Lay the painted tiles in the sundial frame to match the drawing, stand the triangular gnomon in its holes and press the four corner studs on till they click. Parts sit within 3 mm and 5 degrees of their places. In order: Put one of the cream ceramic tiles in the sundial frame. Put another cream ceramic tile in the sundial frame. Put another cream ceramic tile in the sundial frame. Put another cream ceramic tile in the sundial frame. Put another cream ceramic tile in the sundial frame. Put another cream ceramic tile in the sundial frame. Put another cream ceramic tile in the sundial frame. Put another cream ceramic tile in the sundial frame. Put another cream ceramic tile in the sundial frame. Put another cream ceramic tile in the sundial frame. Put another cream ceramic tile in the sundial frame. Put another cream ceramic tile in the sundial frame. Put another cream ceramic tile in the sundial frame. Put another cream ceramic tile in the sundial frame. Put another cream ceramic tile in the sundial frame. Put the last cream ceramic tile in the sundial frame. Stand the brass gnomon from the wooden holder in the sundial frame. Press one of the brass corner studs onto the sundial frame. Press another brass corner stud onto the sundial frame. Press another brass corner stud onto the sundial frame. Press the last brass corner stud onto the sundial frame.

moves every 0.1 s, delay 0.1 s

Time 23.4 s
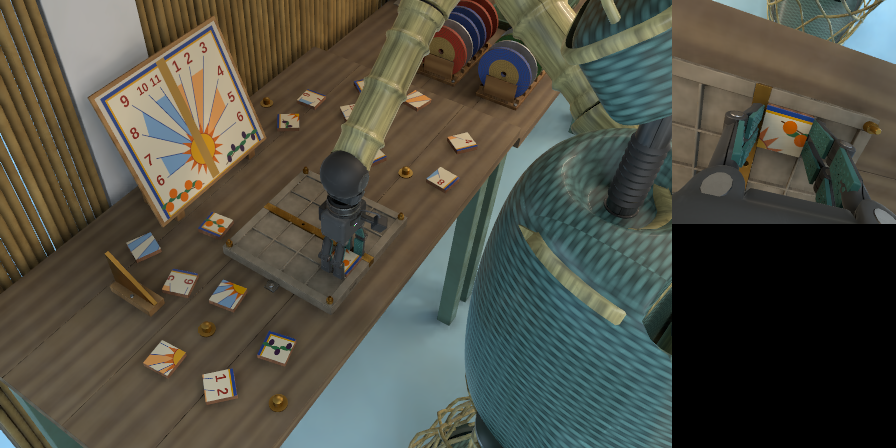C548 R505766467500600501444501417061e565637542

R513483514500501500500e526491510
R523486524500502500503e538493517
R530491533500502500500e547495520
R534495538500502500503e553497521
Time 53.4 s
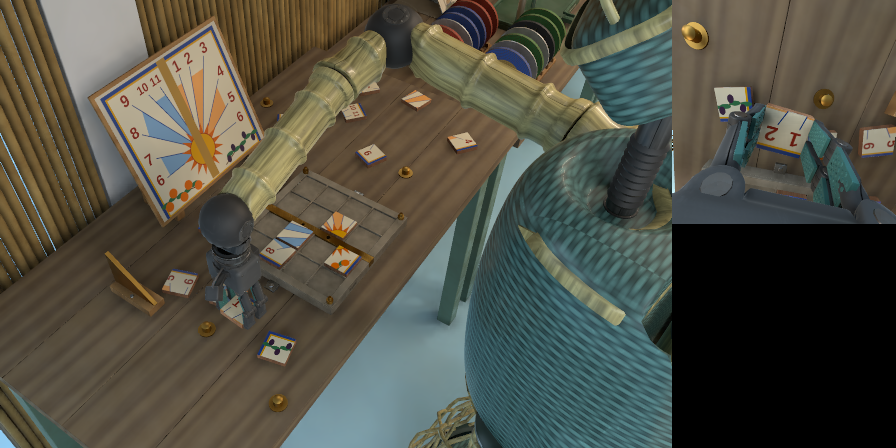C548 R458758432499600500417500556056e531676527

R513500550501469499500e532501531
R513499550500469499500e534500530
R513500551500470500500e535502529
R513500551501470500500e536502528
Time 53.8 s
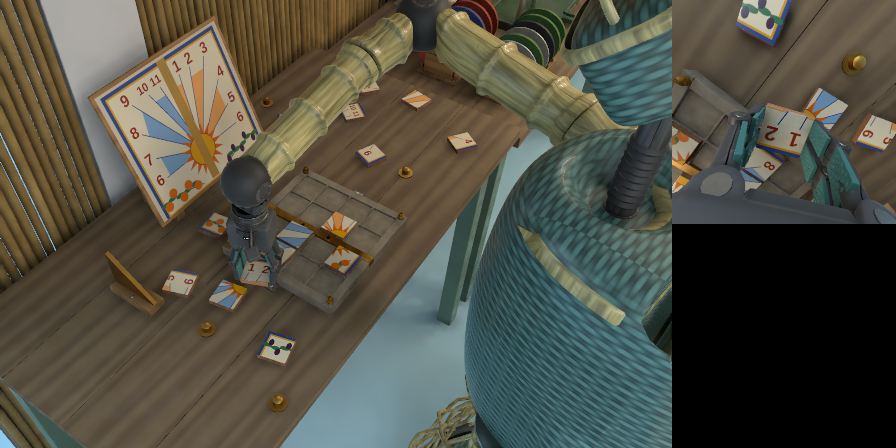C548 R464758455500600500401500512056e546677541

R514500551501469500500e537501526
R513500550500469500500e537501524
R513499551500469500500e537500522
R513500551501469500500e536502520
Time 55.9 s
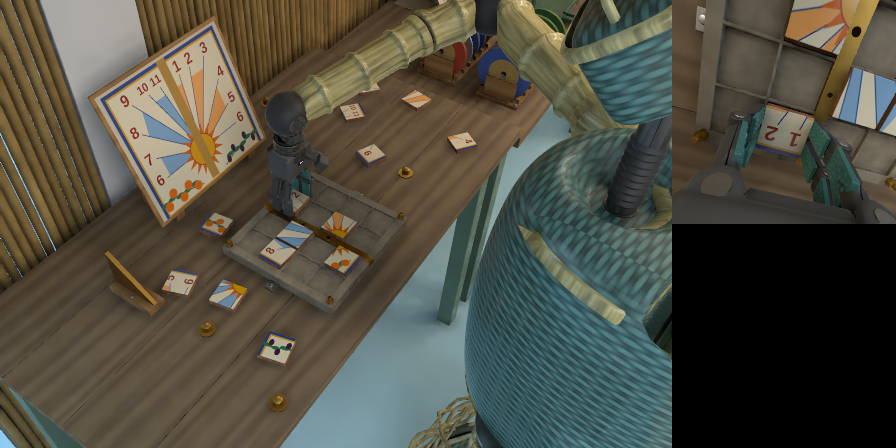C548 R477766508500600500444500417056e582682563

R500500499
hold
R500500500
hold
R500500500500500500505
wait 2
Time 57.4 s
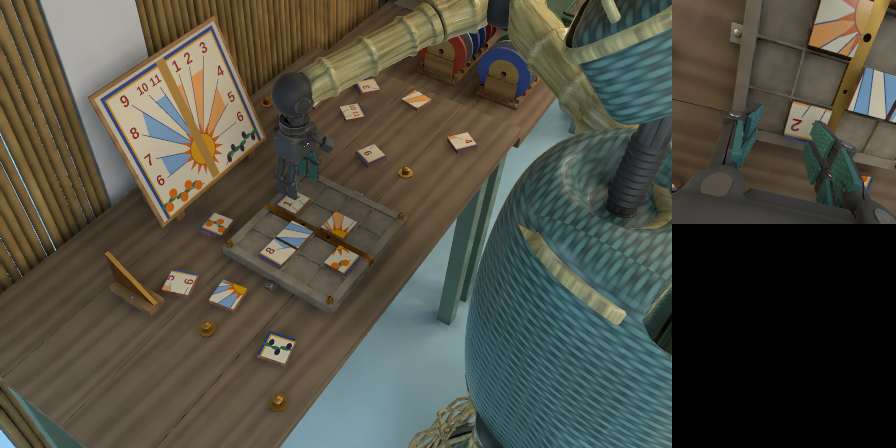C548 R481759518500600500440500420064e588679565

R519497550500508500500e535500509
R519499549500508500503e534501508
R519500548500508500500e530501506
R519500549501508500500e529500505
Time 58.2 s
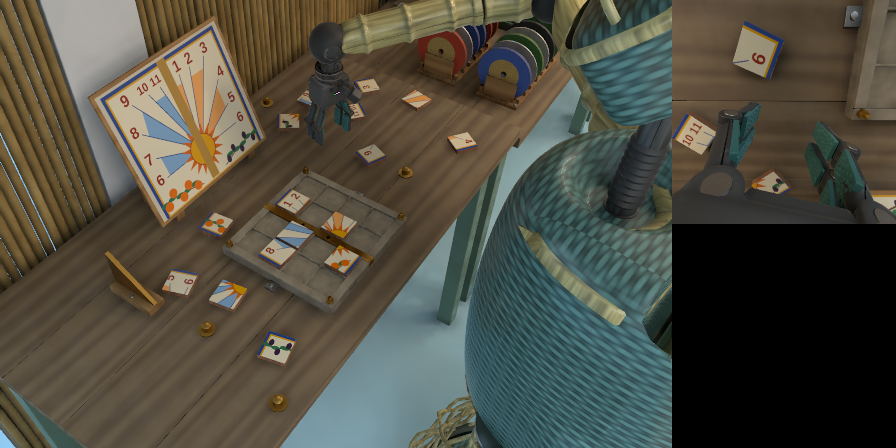C548 R498758561500600500422499438068e615680571

R519500549501509500500e519504502
R519500548501508500500e518501501
R520501549501508499500e516501500
R519499549500508500500e513501500
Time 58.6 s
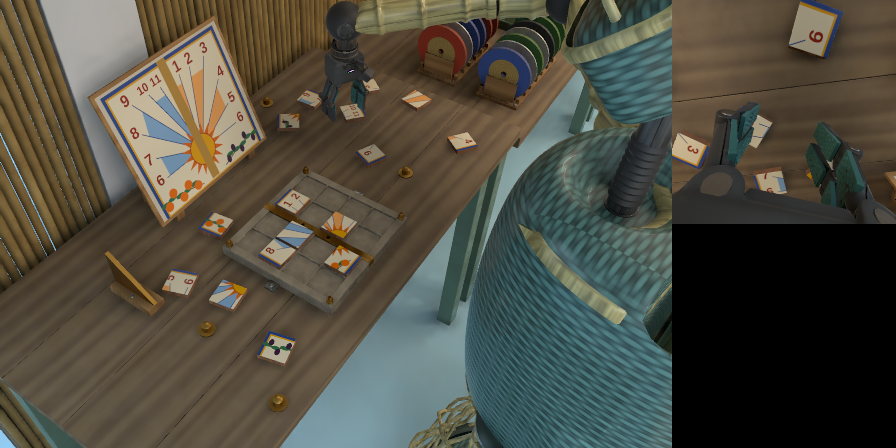C548 R506758583500600500415500448071e624681572

R519499549500508500500e512502500
R519501548501508500500e507504501
R518503547501508499500e506505500
R518506546501508500500e504504500
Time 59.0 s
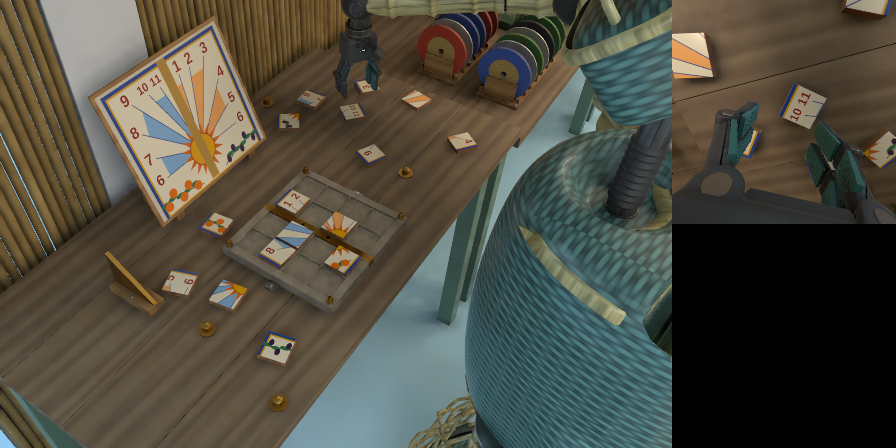C548 R515758605500600499409500459071e629682572

R517513541501507500500e502506500
R513515532501505500500e500507500
R507516518501503500500e497509501
R502514507
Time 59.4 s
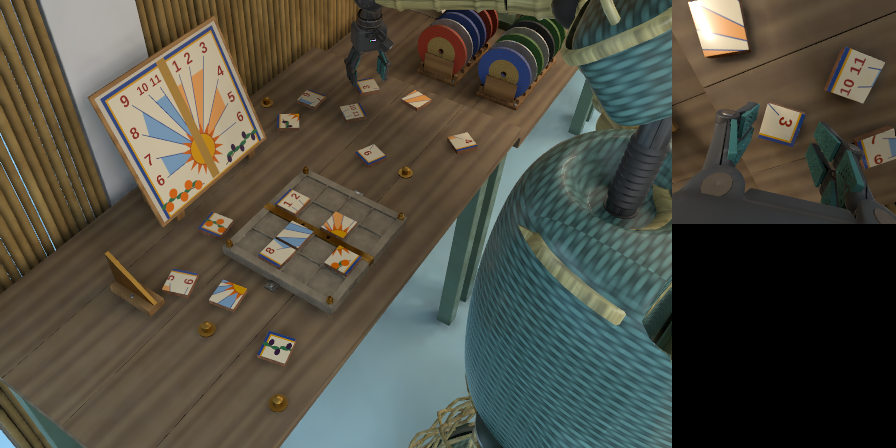C548 R521764622500600499405499468071e629685572

R500506501501501500500
R500501499
hold
hold
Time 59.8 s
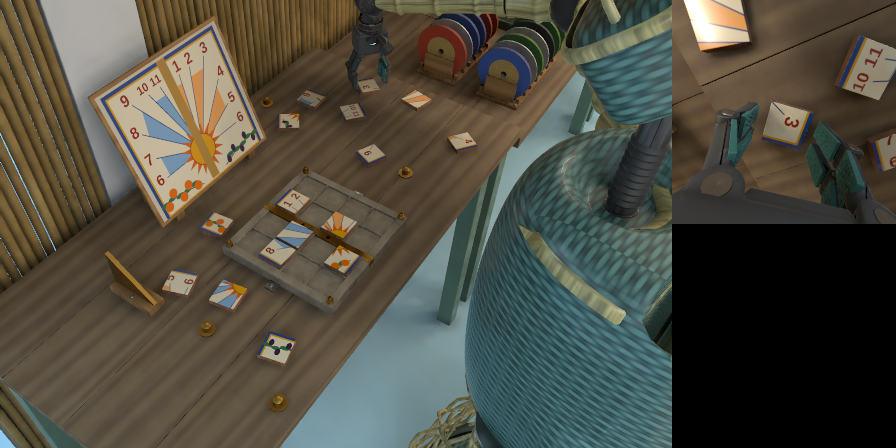C548 R522767623500600500405500469071e629687572

hold
hold
R499499498
hold
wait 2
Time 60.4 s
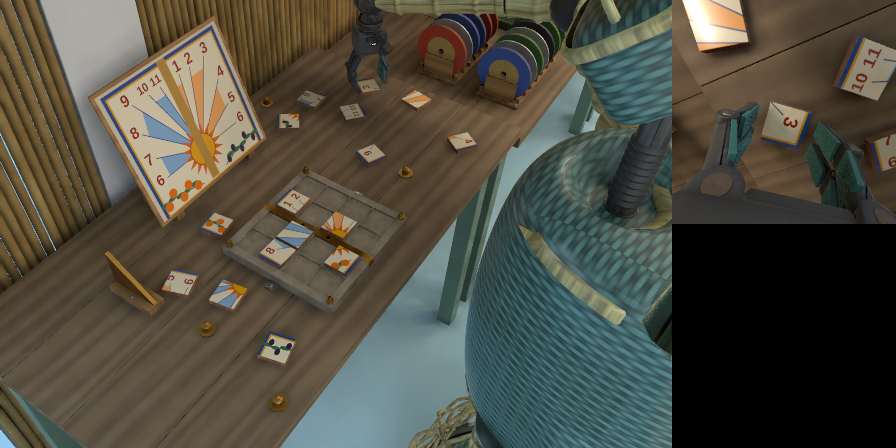C548 R521767622500600500405500469071e629687572

R499507498
R499514497500500500489
R499512498
hold
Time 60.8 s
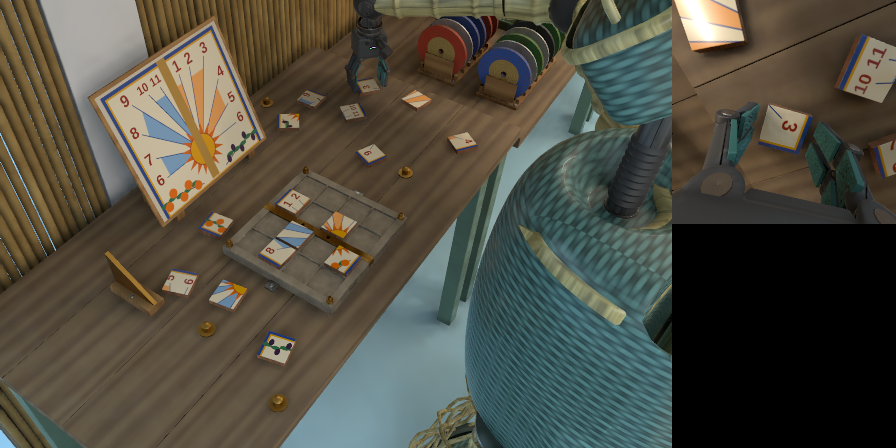C548 R521770622500600500405500469071e628688572

R500500499
R500499499500500500492
hold
hold
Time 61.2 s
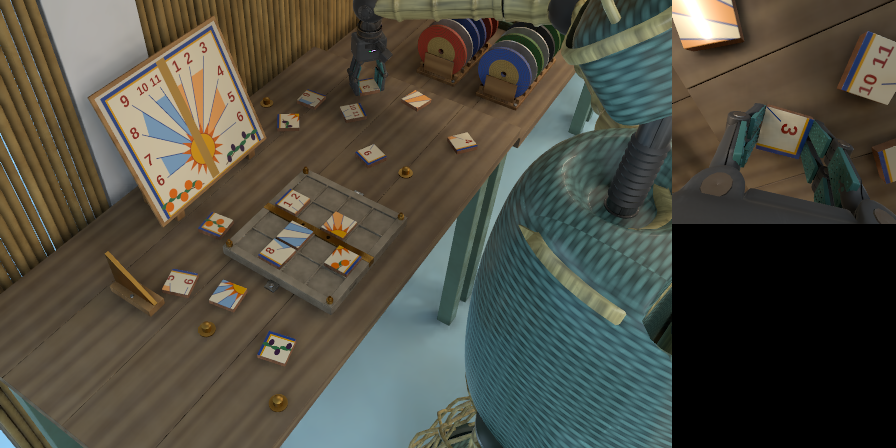C548 R521771622500600500405500469055e628688572

hold
R499494499
R499487498
R499477493501501500500e505491500
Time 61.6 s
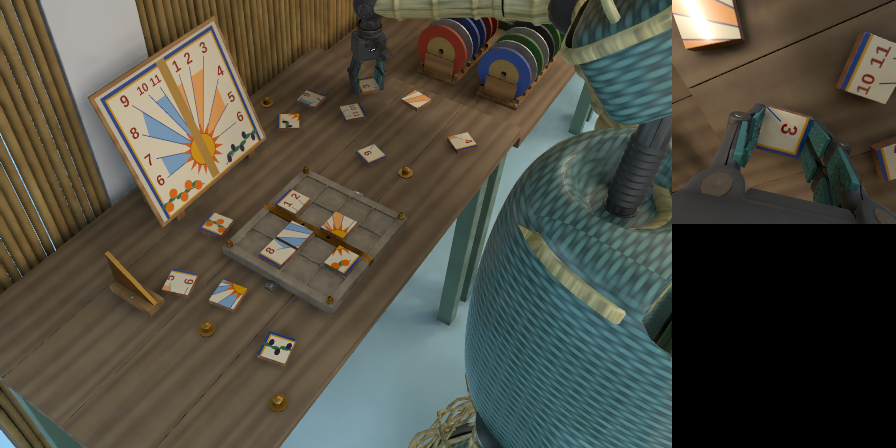C548 R521770622500600500405500469056e628688572

R500472485500503500500e508490500
R500474471500507500500e514488499
R498479458500510500500e515490499
R498486450499511499500e513493499
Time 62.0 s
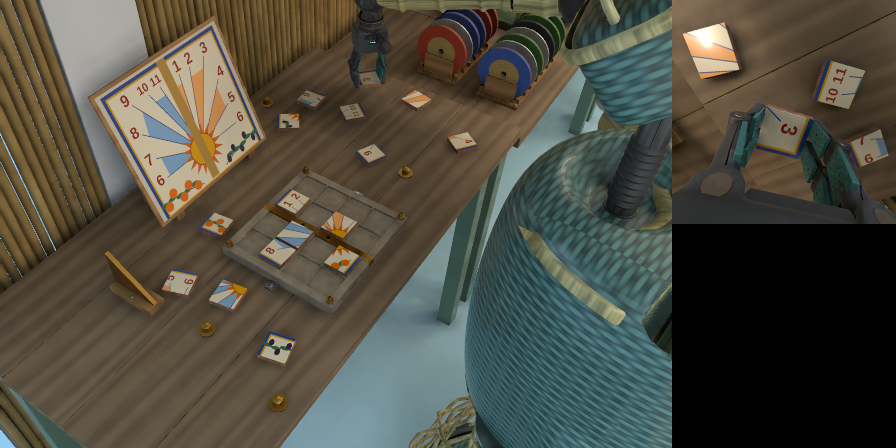C548 R521759612499600501403500476056e633683572

R498492448499511499500e510494499
R497497447499512500500e509495499
R496499447499513500500e506497499
R494499448499513500500e499498500
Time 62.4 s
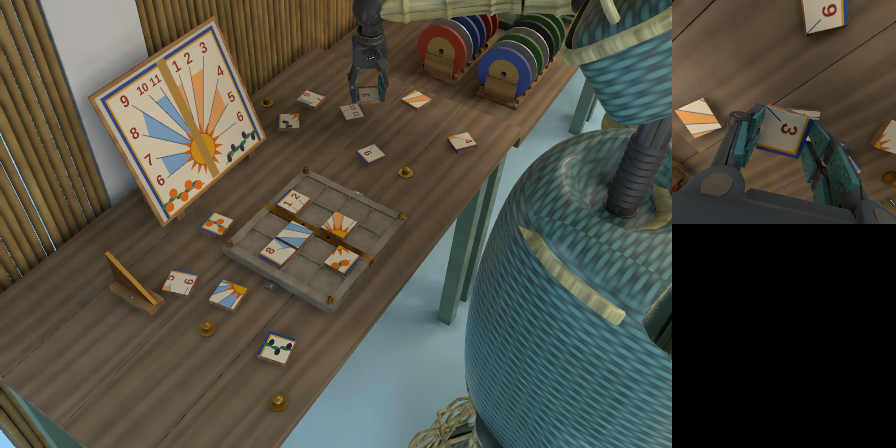C548 R520756590500600501400500494056e638680571

R491500448499512499500e495497500
R487500448499512499500e487498501
R484500449499513500500e483500501
R479499451499513500500e478497501
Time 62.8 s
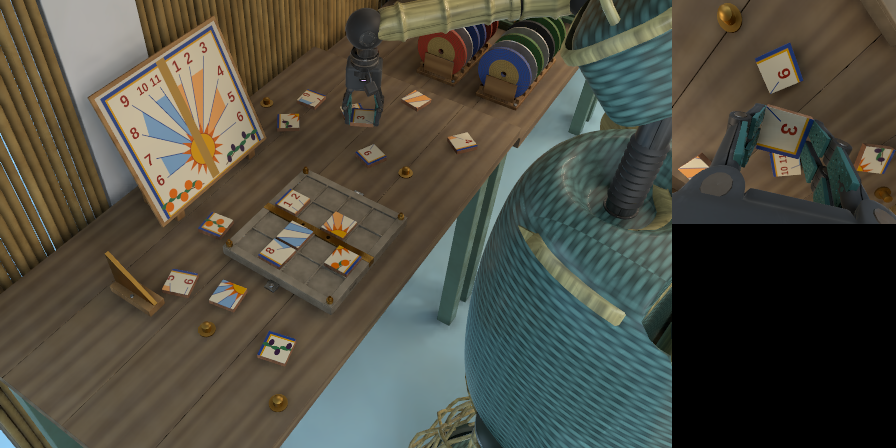C548 R516756568500600501401500513056e636679571

R477500453499512500500e472497500
R473499454500512500500e466496499
R472500455500512500500e463498498
R470500457499512500500e462497497
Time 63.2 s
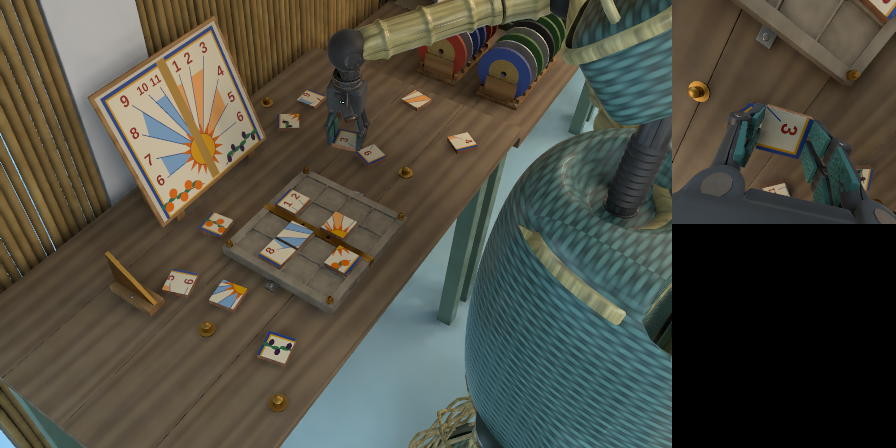C548 R505756547500600501405500532056e623678571

R468501458499512500500e458497495
R468502459500512500500e458500494
R470504461500511500500e460502493
R476507468500509501500e467502493
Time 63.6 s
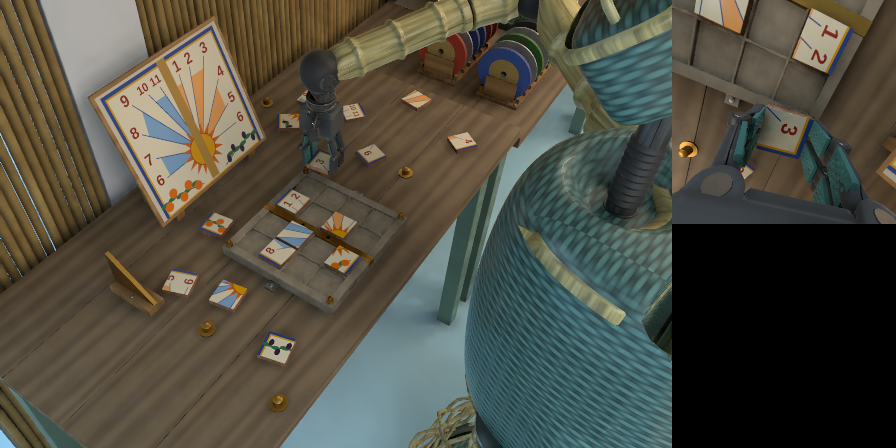C548 R492757529501600500413501549056e605677569

R483511477500507501500e475504494
R492512488e487506497
R498511496e497508500
R500507500e499504500
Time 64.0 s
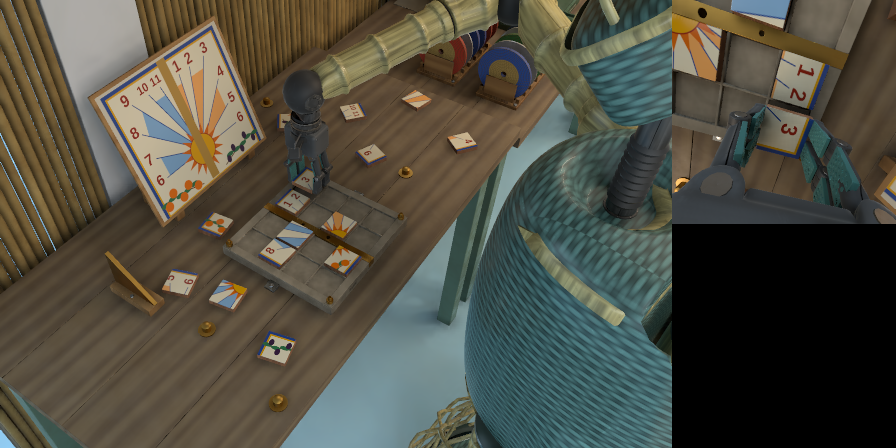C548 R486762520500600500417500556056e594678567

hold
hold
hold
hold
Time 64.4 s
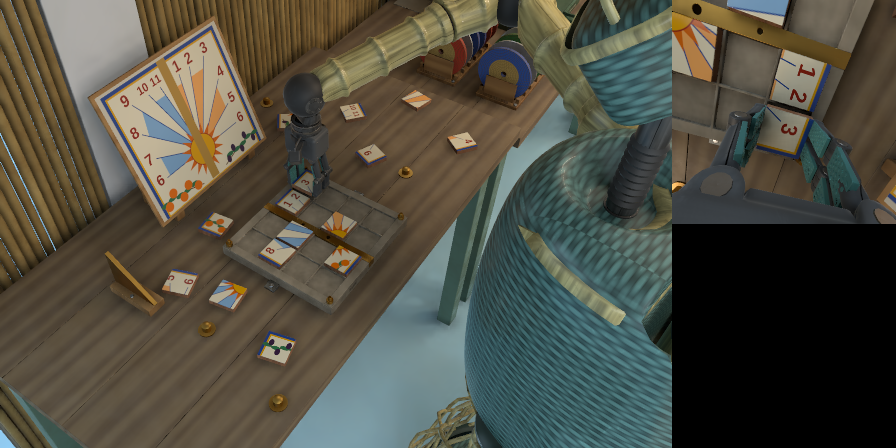C548 R486763521500600500417500556056e594679567

hold
hold
R501499501
hold
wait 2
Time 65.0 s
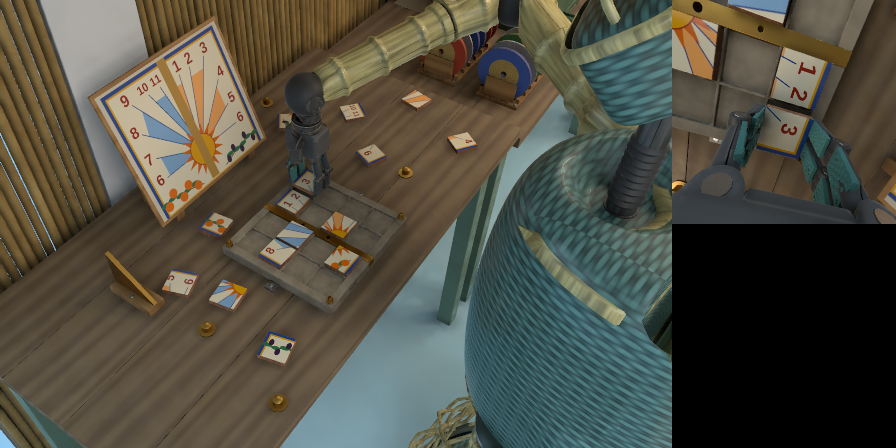C548 R486763521500600500417500556056e594679567

R499503498
R499506498
R500506499
R500505500
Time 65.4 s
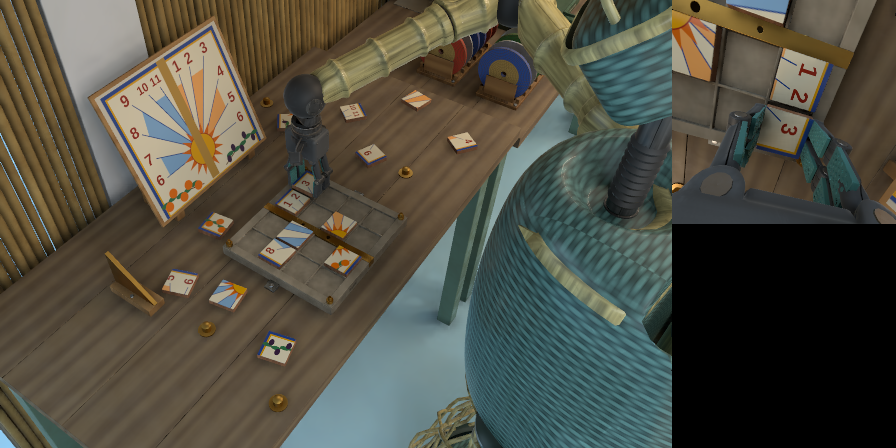C548 R486764521500600500417500556056e593680567

hold
hold
hold
hold
R500501499500500500510
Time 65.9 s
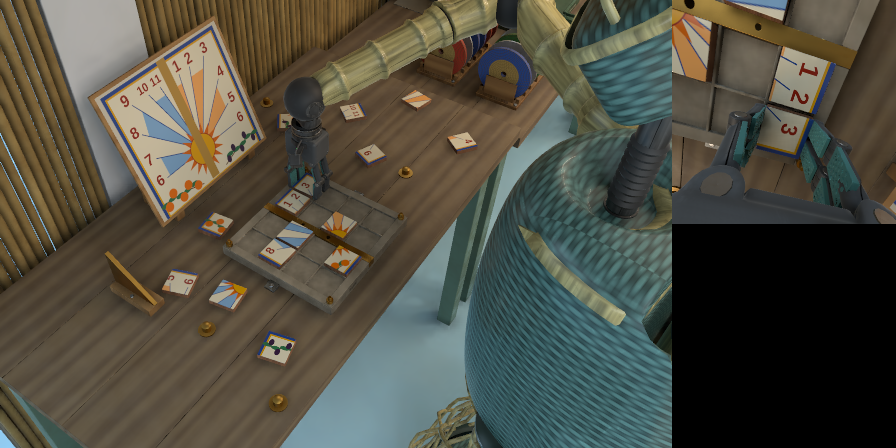C548 R486766521500600500417500556056e593680567

R500501499500500500505
hold
hold
R500499500
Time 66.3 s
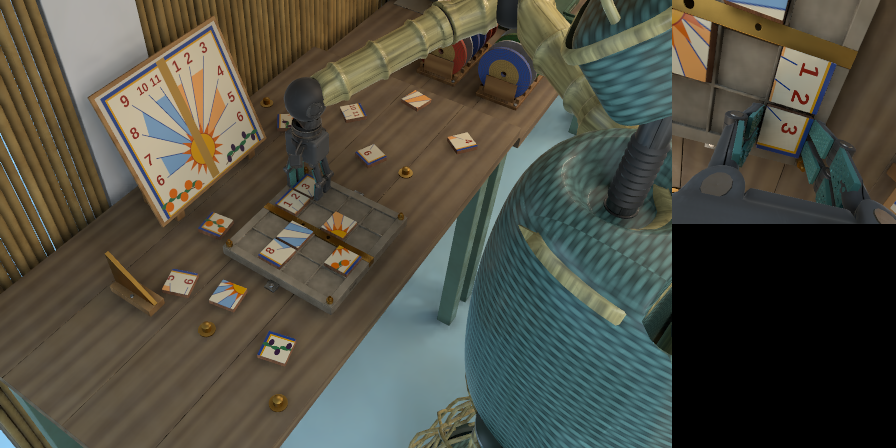C548 R486766520500600500417500556061e593680567

R500494500
R500486501e504497501
R502478506500502500500e509494502
R505473514500504500503
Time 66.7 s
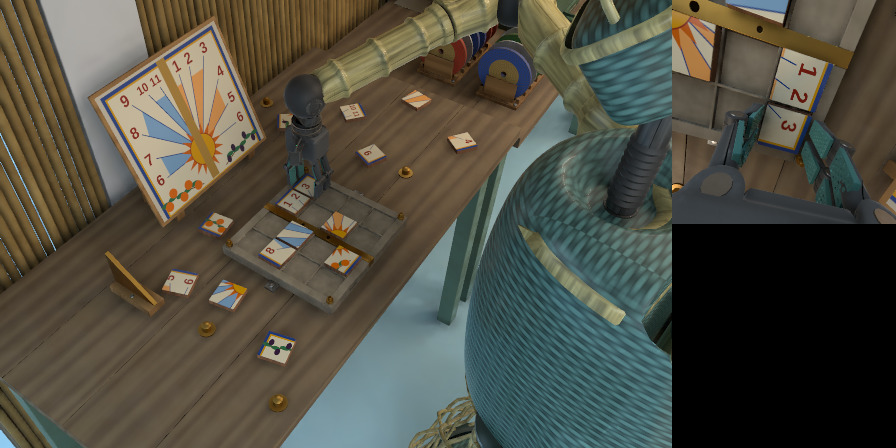C548 R486763521500600500417500556061e594679567

R509475527500507500500
R514481539500510500504e527492505
R517488546500512500500e531500506
R517494549500513500503e529501505
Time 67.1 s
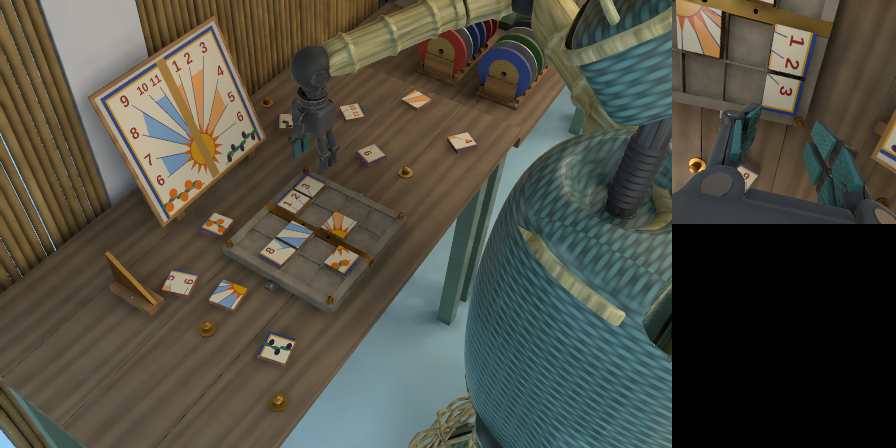C548 R490753532499600500423499564065e603675569

R517498549500513499500e527500504
R517499548500512499500e524501503
R517499548500512500503e525503503
R518500549501513500500e522502502
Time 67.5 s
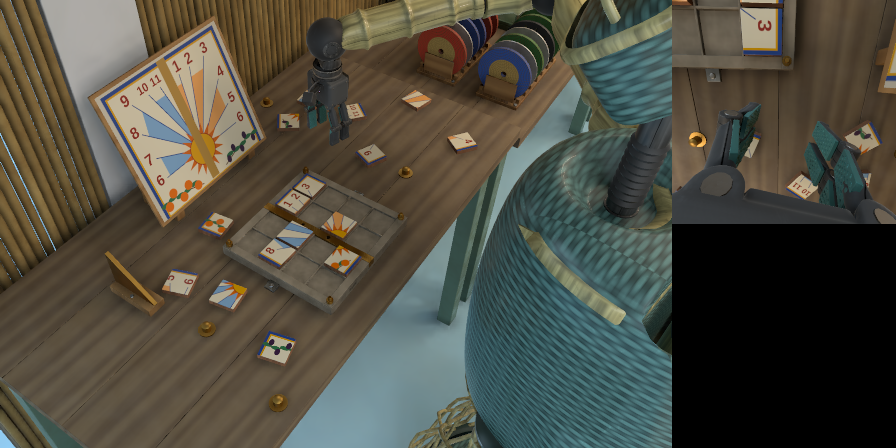C548 R497751553500600499437500577068e615675571

R518501549501513500500e519500501
R517503548501513500500e517503501
R516507547501512500500e514505501
R516514545501512500500e511508501
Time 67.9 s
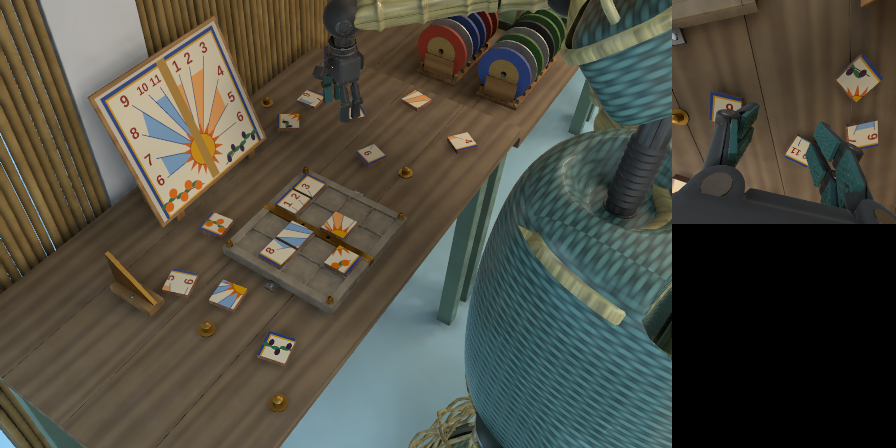C548 R505752575500600500453500588071e624676571

R514523537501510500500e508510501
R510528528501507500500e504512501
R505526515501504500500e500513501
R502521505
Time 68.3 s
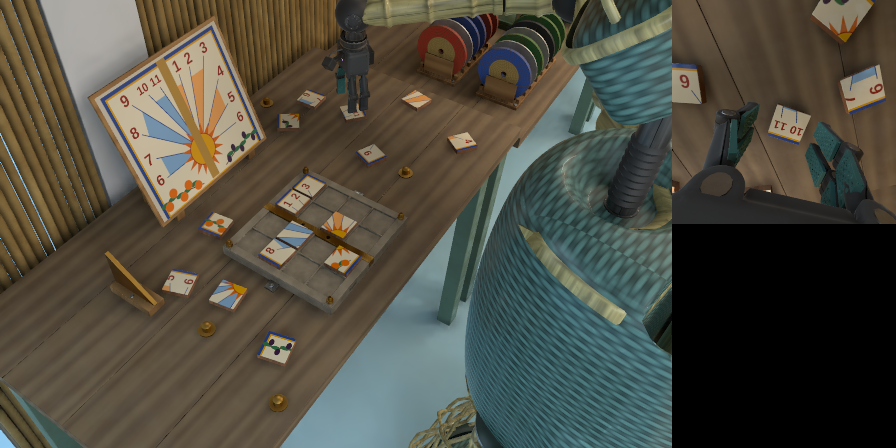C548 R511761592500600500467500594071e628681572

R500511500
R499503499500500500500
hold
hold
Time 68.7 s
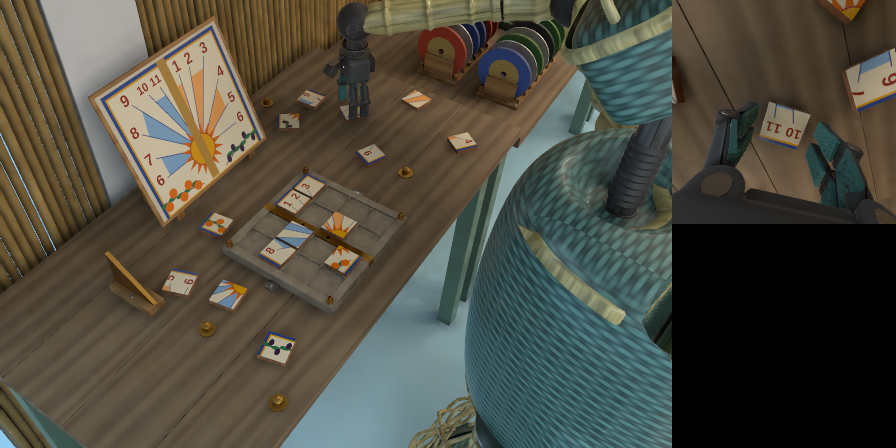C548 R511767594500600500469500595071e627683572

hold
hold
R500499499
hold
R500499499
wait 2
R500507499500501500500
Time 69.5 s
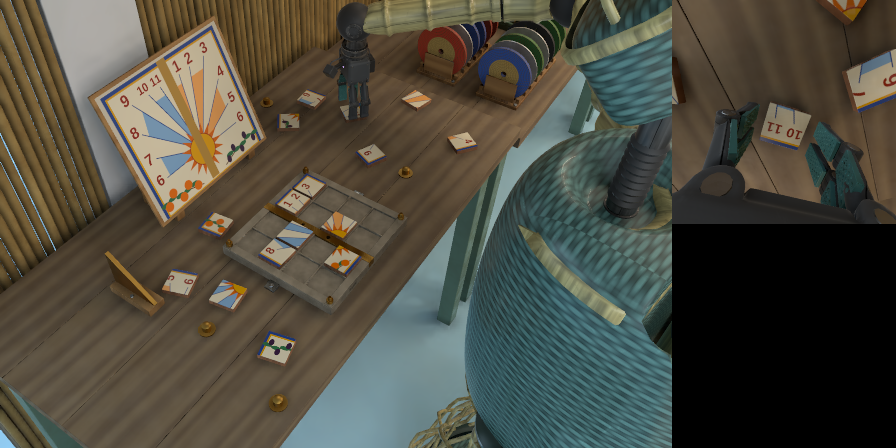C548 R511766594500600500469500595071e627683572

R500514499500502500490
R500512500
R500505500
R500501499
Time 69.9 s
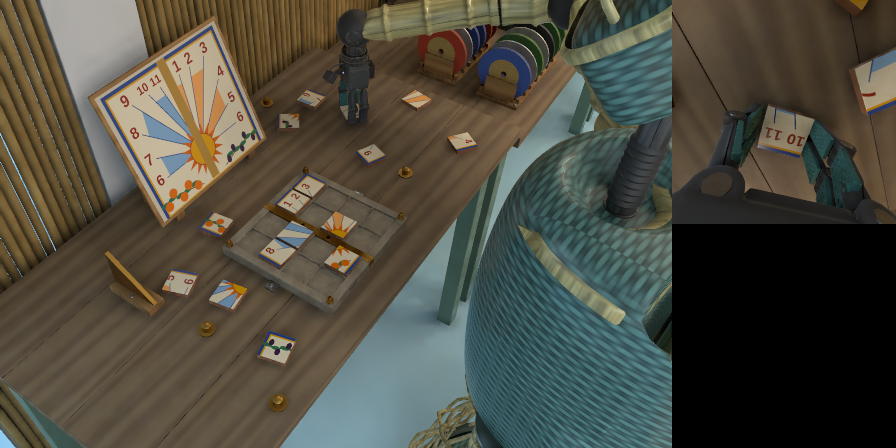C548 R511771594500600500470500595061e627685572

hold
hold
R499499500501500500492
R500499500
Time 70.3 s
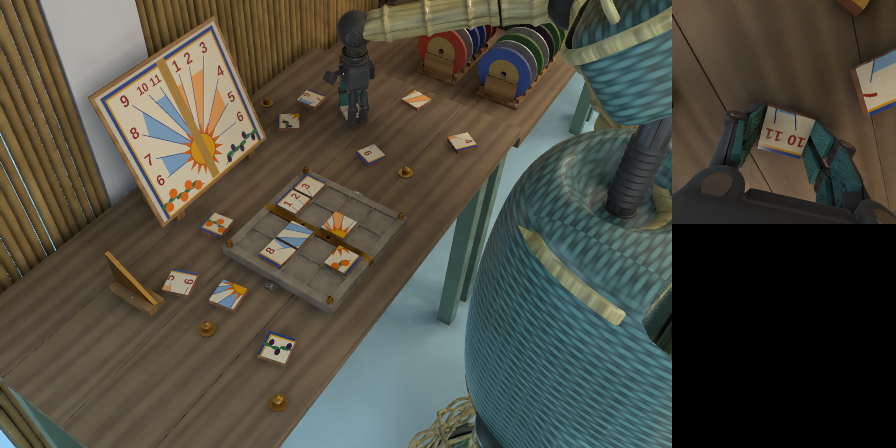C548 R511771594500600500470500595058e627685572

hold
hold
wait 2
R499494499
R499487498
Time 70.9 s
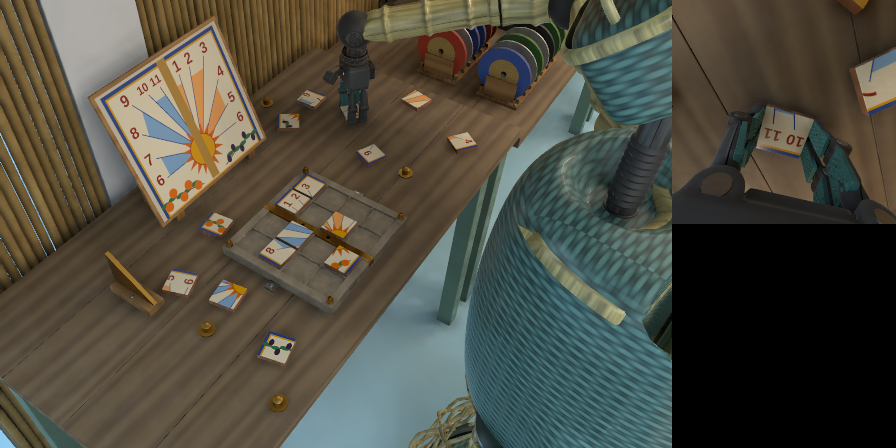C548 R511771594500600501470499595056e627685572

R497477494500496500500e500494500
R494472486500491500500e498493500
R488474473500484500500e495489499
R482480461500476500500e489490499
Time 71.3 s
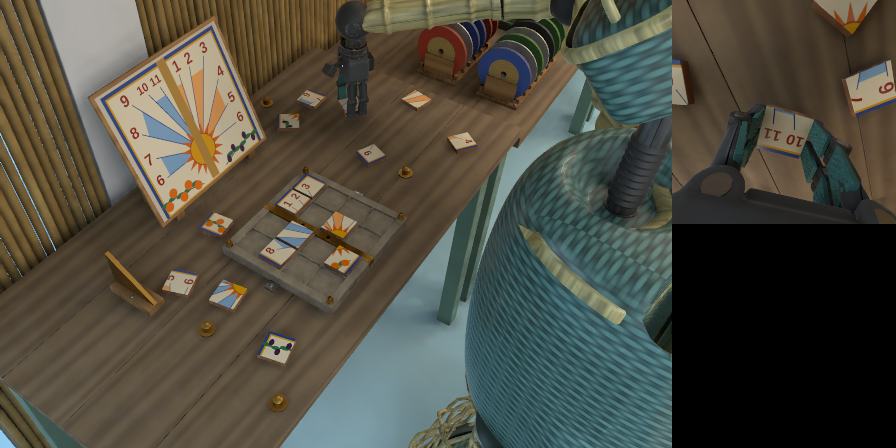C548 R510763591500600500464499593056e627682572

R479487454500472499500e483494499
R478492453499470499500e480497499
R478497452499470500500e479500499
R479499453500470500500e478498498
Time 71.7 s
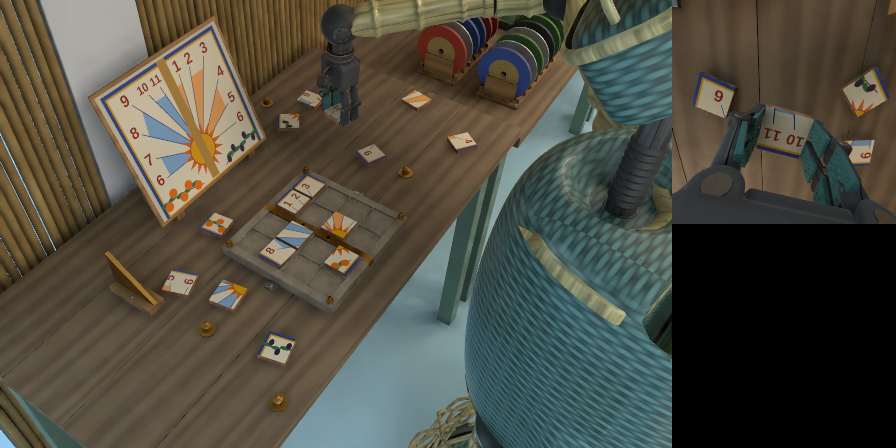C548 R502756572500600500430500571056e621679571

R478499452500469500500e474497497
R478499452499470500500e475501497
R478498452499470500500e473500496
R479500452499470500500e471500495
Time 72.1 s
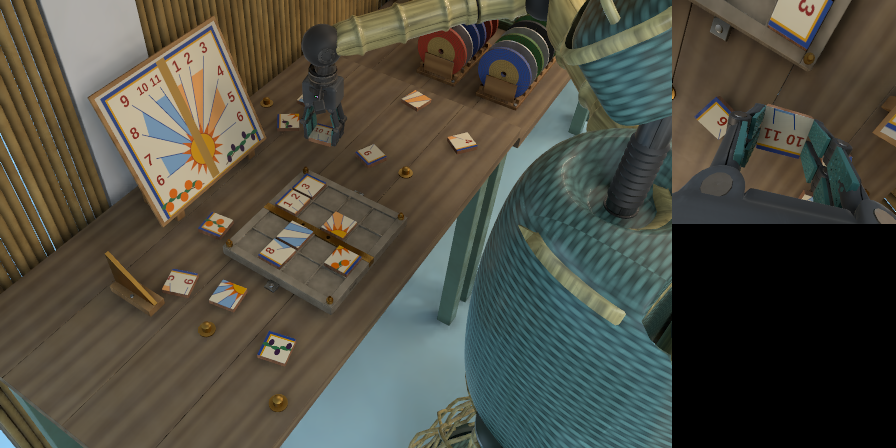C548 R492756551500600501405500532056e610678570

R479500452500470500500e470499494
R479500452500470500500e469500493
R478500451499470500500e465502491
R478499452499470500500e466500490
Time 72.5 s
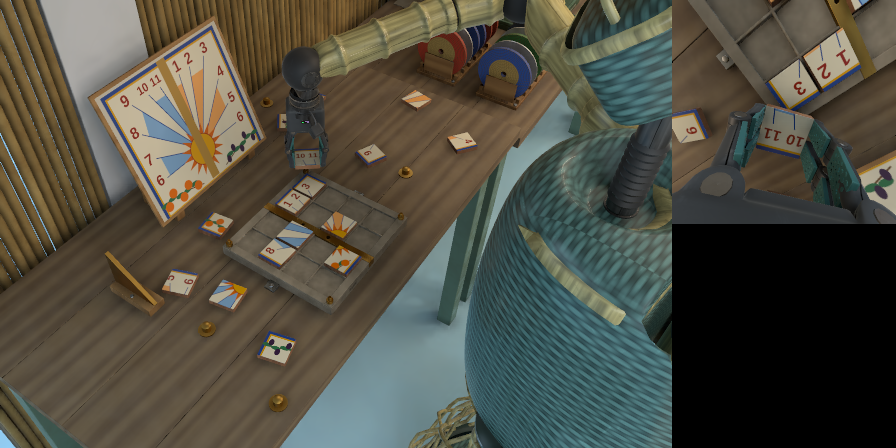C548 R483756530500600501401500486056e596678567

R479500453500470501500e467499489
R479500452500470501500e464503487
R479502453499471500500e464504486
R480505456499472500500e465505485
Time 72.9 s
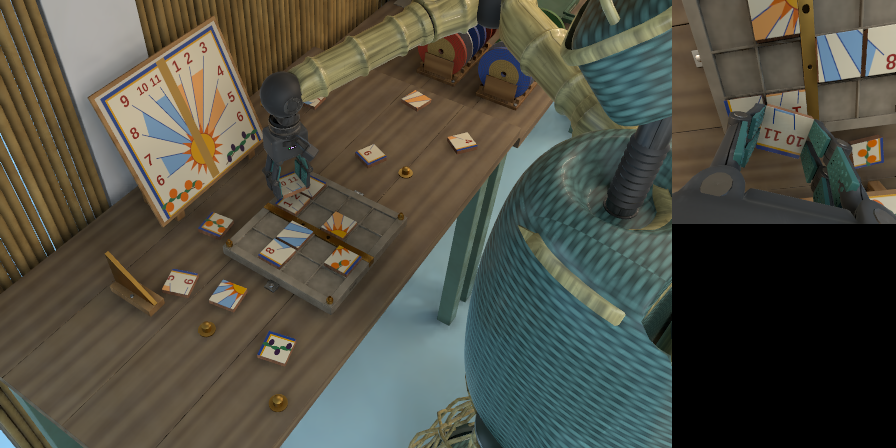C548 R474756509500600501418500443056e580678562

R484508464500477500500e470506486
R489511473500484501500e479508490
R494512486500492501500
R498511496
